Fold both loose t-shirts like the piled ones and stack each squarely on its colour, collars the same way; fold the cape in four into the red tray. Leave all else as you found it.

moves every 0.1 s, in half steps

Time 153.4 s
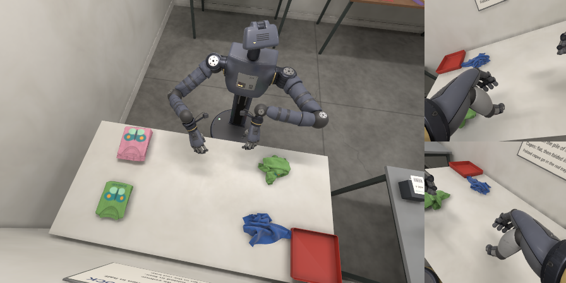C566 R494763360533594506521499402046t515517624i521578625m504578625r487578622l472580609e440756446 L552763367467594496493501600046t515484624i521423625m504422625r487422621l472420609e645720382

R499500501 B500500537
B500500530
L497500500 B500500523
R497500500 B500500516
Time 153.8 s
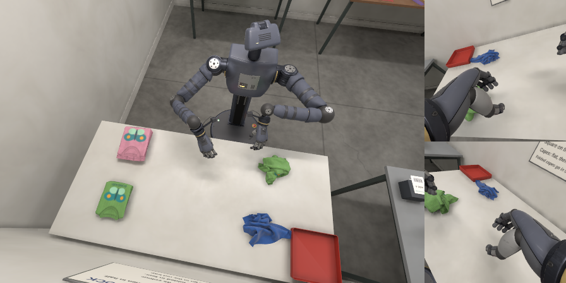C566 R505763355532594509529499404046t515517624i521578625m504578625r487578622l472580609e445756434 L562763367467594494485501599046t515484624i521423625m504422625r487422621l472420609e655720390

R496500502500502500500 L497500500500502500500 B500500508
hold
hold
hold
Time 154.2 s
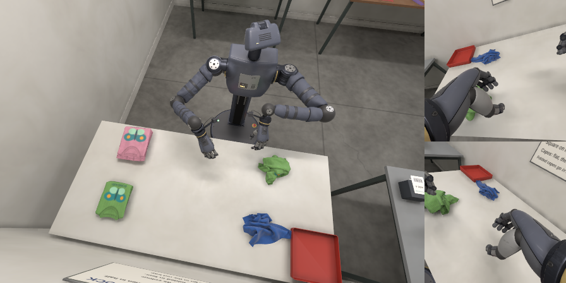C566 R506763355532594509529499404046t515517624i521578625m504578625r487578622l472580609e446756433 L563763367467594494485501599046t515484624i521423625m504422625r487422621l472420609e656721392

hold
hold
R527516495494494503500t500499500l500501500 L532506486500506494500t500501500i500499500r500499500l500499500
R553532490487488505500m500501500 L563514471500510489500m500499500
R569540488485486508500 L578516464501512487500
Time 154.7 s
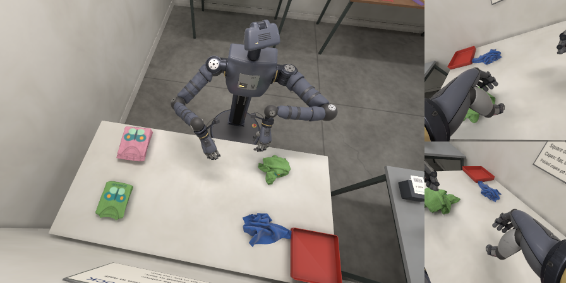C566 R511766353530595506533495406046t515516624i521578625m504578625r487578622l472580609e448759432 L569764364471596495488502599047t515484624i521422625m504422625r487422621l472419609e662721395

R568540487485488508500t500499500i500501500r500501500 L578516464501512487500t500501500r500499500l500499500
R563540488486488506500 L575516464501512487500e557498545
R560540488486486506500t500499500m500501500l500501500 L574516465501512487500i500499500m500499500
R560540488485486508500 L574514465498512487500
